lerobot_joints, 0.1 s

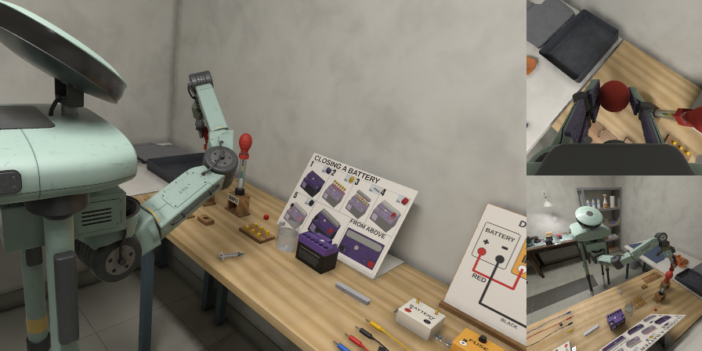R joints -8 108 -64 63 -105 90 -149, 768 467 285, 45 39 -80, 65 -76 0, 46. Torso joints 549. Base. Camera -48 -782 647, 63 71 -32, 77 -63 13
{"j1.pos": -8.1, "j2.pos": 108.1, "j3.pos": -63.9, "j4.pos": 63.3, "j5.pos": -104.9, "j6.pos": 89.9, "j7.pos": -148.8, "grip.pos": 38, "t1.pos": 548.9, "forward.pos": 0.0, "left.pos": 0.0, "turn_left.pos": 0.0}

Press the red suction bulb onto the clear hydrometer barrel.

{"j1.pos": -8.5, "j2.pos": 108.5, "j3.pos": -63.9, "j4.pos": 62.4, "j5.pos": -104.6, "j6.pos": 90.3, "j7.pos": -149.2, "grip.pos": 30, "t1.pos": 548.8, "forward.pos": 0.0, "left.pos": 0.0, "turn_left.pos": 0.0}
